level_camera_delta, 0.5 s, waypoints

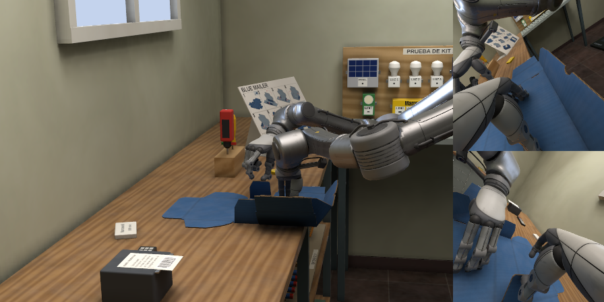R 76 492 1867, -23 94 -24, -64 -34 -69, 24, tips 15 23 122, 17 79 123, 6 47 80, -11 44 72. L 169 550 1755, -1 100 4, -5 4 -100, 104, tips 9 10 133, 25 -112 135, 6 -113 136, -11 -113 132. Base. Camera 566, -1 21 98, 100 3 0

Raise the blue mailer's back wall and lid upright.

R507482533526477504492t501506500i501495501m500500500r500500500 L501513499497500499488t501495502i500500500m499497500r500501500 B500500500
